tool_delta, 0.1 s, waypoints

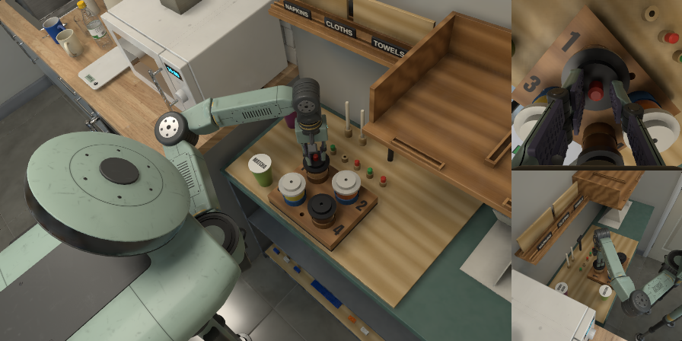R -26 973 741, 0 100 0, 100 0 -4, 30. Base. Camera 1128, -17 79 58, 98 21 0

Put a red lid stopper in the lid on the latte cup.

R501500481500500498501 B499500500
